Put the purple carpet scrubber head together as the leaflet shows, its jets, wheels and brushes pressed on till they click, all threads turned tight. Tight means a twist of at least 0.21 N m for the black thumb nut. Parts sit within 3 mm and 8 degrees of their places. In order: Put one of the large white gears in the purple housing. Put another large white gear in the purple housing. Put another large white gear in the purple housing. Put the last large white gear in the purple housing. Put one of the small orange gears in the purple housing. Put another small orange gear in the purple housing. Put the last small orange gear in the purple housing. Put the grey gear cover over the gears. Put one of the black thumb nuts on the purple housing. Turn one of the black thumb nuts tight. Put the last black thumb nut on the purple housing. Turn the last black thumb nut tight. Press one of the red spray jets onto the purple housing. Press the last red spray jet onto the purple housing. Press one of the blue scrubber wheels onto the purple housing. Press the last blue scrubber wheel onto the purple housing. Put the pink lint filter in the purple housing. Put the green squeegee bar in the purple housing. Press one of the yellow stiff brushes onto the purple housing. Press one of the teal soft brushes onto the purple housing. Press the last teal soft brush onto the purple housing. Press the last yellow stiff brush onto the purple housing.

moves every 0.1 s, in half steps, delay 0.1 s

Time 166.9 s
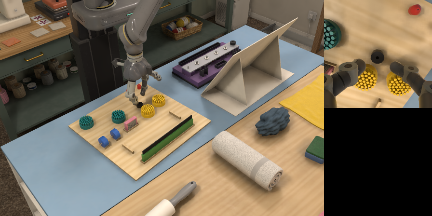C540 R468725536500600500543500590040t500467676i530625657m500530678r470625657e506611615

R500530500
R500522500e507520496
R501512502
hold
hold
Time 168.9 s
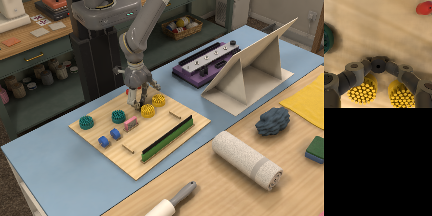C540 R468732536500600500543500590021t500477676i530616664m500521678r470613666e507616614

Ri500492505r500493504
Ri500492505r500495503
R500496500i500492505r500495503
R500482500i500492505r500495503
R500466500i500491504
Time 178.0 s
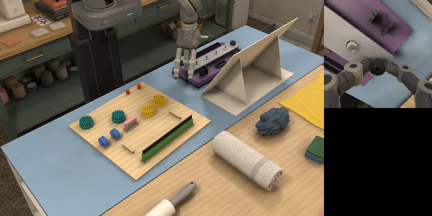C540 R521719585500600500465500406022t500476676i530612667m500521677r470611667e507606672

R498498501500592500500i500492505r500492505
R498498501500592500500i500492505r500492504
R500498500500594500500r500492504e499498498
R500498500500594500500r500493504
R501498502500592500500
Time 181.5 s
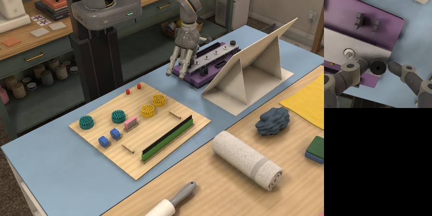C540 R521719585500600500455500411033t500471676i530623659m500527678r470621660e507606672

R500500500500410500500t500505500m500495500e501506502
R498500501500440500500t500505500m500495500
R498500501500478500500t500501500m500495500
Rt500502499m500497499
Rt500506498i500497503m500491497r500503497
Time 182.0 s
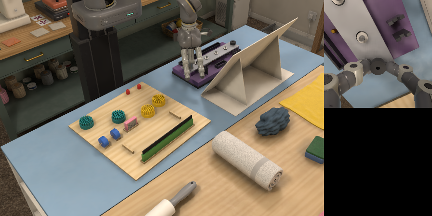C540 R521718585500600500516500401023t500475676i530624657m500522679r470619662e507607673

R500500500500502500500t500511496i500493506m500485494r500499501
R500500500500532500500t500512496m500482493r500496503
R500500500500570500500t500512496i500492506m500482493r500494504
R499498498500590500500i500492506r500494504e501498497
R500498500500594500500i500492506r500497502
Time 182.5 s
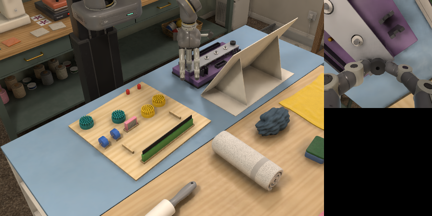C540 R521719585500600500490500401021t500477676i530617663m500521678r470612667e507606673

R500500500500594500500i500492505
R500498500500592500500i500492505r500502499e499498498
R500498500500592500500i500492505
R500500500500592500500i500492505
R500498500500594500500e499498498
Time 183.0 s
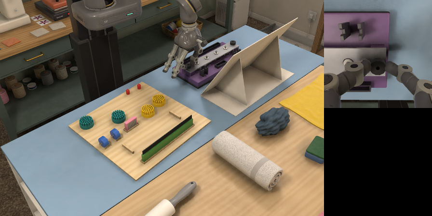C540 R521719585500600500416500447021t500477676i530605671m500521678r470607671e507605672

R500498500500594500500
R500498500500592500500
R500498500500592500500e500498500
R500498500500594500500
R503498501500594500500
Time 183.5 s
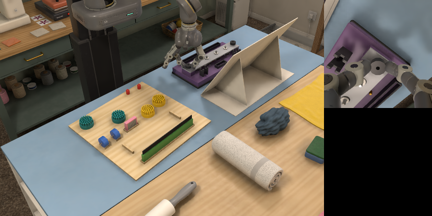C540 R521719585500600500406500533021t500477676i530600675m500521678r470608670e507604671

R502498499500592500500e500500500
R502498499500592500500
R503498501500594500500
R502498499500594500500e500500500
R502498499500592500500t500506498m500490497
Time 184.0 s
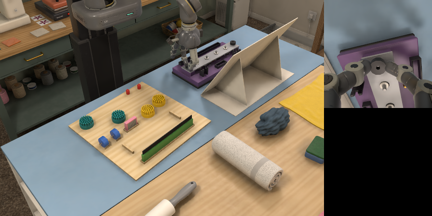C540 R521719585500600500468500595020t500477676i530599675m500521678r470608670e506603671

R502498499500592500500t500501500m500499500
R502498499500574500500t500499500m500501500
R502498499500506500500t500497500m500502500e501504502
R500500500500438500500t500496500m500503500e502506503
R498500501500410500500t500495500i500506497m500504500r500504497
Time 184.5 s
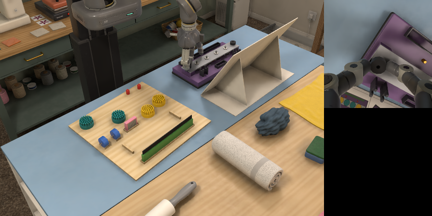C540 R521719585500600500528500596025t500475676i530599675m500523679r470608670e506603671

R498500501500406500500i500514491r500508494
R500500500500406500500i500518488r500508494e501504502
R500500500500406500500i500515489r500510492
R500500500500406500500i500511491r500510492
R498500501500408500500e501504502
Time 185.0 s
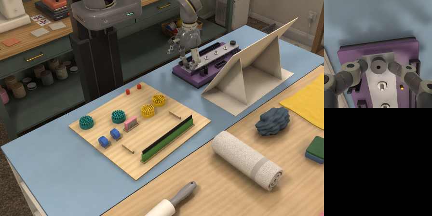C540 R521719585499600500443499582033t500471676i530617663m500527679r470616664e506604671

R498500501500408500500i500505496
R500500500499406498500i500503497r500502498e500504504
R500500500501408497500i500505496
R499500498500408500500i500505496e501504502
R499500498500408500500i500505496
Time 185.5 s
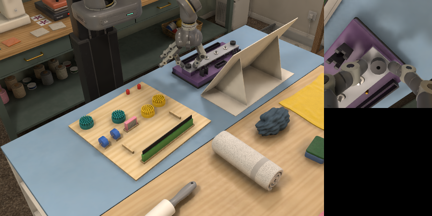C540 R521719585500600500400500506033t500470676i530619662m500527679r470624658e506604671

R501500502500408500500i500504496e502504503
R500498500500408500500
R500500500500406500500i500502498e501504502
R500500500500408500500i500504496
R498500501500408500500t500502500i500503497m500497500e502506503
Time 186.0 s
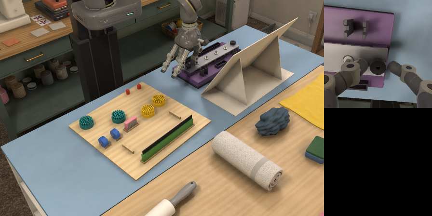C540 R521719585499600500434500425033t500470676i530621660m500527679r470625657e507605672

R497498499502408499500t500506500i500503497m500494500
R499500498502408499500e503506501
R500500500500426500500t500506500m500494500
R500500500500462500500t500501499m500498499
Rt500505498i500503498m500491497r500498502
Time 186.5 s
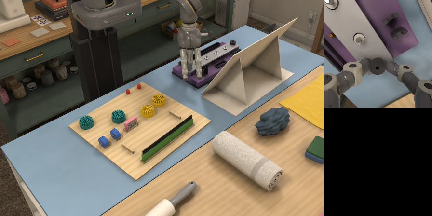C540 R521719585500600500512500401025t500474676i530621660m500523679r470625657e507607673

Rt500509497i500499501m500484494r500493506
Rt500512496i500494505m500481493
R498498501500520500500t500512496i500492506r500492506
R498498501500556500500t500513496i500491507m500482493r500492506
R498500501500584500500i500493505r500492506
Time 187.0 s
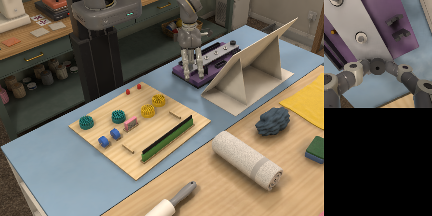C540 R521719585500600501510501401022t500475676i530617664m500521678r470618663e507606672

R498498501498592501500t500512496i500492505r500492505e498500501
R500498500500592500500m500481493r500492505
R500498500500594500500i500494504r500492505
R498498501500594500500i500494504r500492505e500498500
R500498500500592500500r500493504
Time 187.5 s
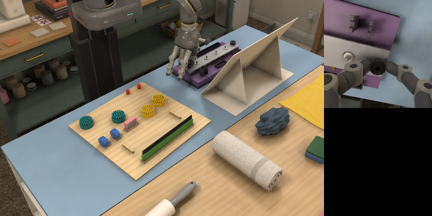C540 R521719585500600500438500421022t500476676i530606671m500521678r470607670e507605672

R500498500500592500500i500498501
R500498500500594500500e498498501
R501498502500594500500
R501498502500592500500i500499500r500498501
R500498500500592500500e500500500
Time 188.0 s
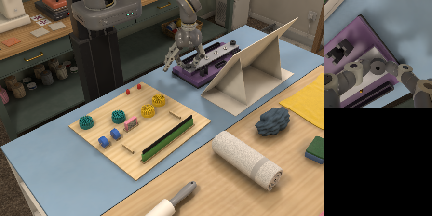C540 R521719585500600500400500509022t500476676i530602673m500521678r470599675e507604672

R501498502500592500500
R503498501500594500500i500497501
R502498499500594500500e499498498
R502498499500592500500i500496502r500499500
R503498501500592500500i500496502
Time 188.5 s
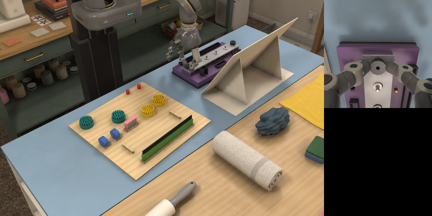C540 R520719585500600500446500584022t500476676i530598675m500522678r470597676e506604671

R502498499500594500500t500509497i500498501m500485495e500500500
R502498499500594500500t500503499i500501500m500495498r500501500
R502498499500590500500t500499500i500502499m500501500
R502498499500536500500t500498500i500502499m500502500
R502498499500458500500t500497500m500503500e502504503
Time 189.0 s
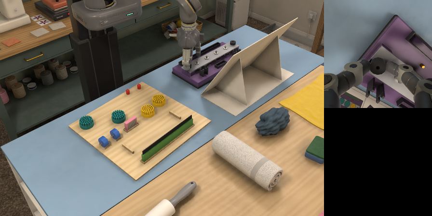C540 R521719585500600500531500595025t500475676i530597676m500523679r470598676e506603671

R500500500500416500500t500496500m500503500
R500502500500406500500t500496500i500513492m500504500r500513492
R500500500500406500500t500498500i500516490r500520487e501502502
R498498501500406500500i500518488m500501499r500520487
R498500501500408500500i500515489r500515489e501504502
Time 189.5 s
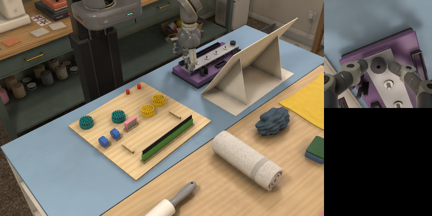C540 R521719585500600500474500597033t500471676i530604672m500527679r470603672e506604671

R500502500500408500500r500509493
R500500500500408500500i500507495e501504502
R500498500502406499500i500504497r500503497
R500500500501406497500e501504502
R499500498499408498500r500501499
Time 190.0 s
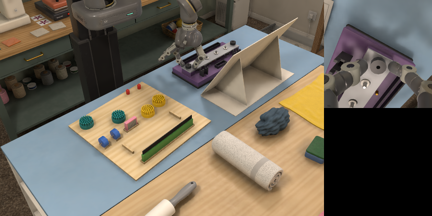C540 R521719585499600501405499531034t500471676i530624657m500527678r470624658e507604671

R498500501500408500500r500504496
R500498500500408500500
R499500498500408500500r500504496e502504503
R500500500500408500500
R501500502500408500500e502506503
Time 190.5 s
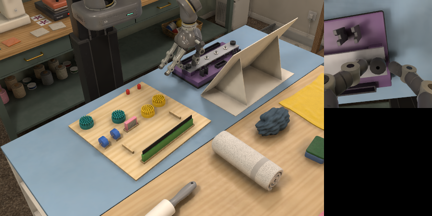C540 R521719585499600500417500444034t500471676i530624657m500527678r470622659e507605672

R500500500500408500500
R497500499500408500500t500506500m500495500r500503498
R497500499502408499500e501504502
R500500500502414499500m500495500
R500500500500446500500t500506500m500495500
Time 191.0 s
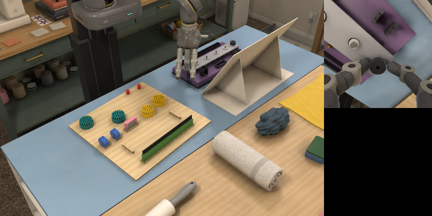C540 R521719585500600500492500400027t500474676i530624657m500524678r470624658e507606672

Rt500500499m500495500
Rt500503499m500497499
Rt500507497i500497503m500490496r500495504
R500500500500500500500t500512496i500493506m500484494r500493506
Rt500513496i500493506m500484494r500492506
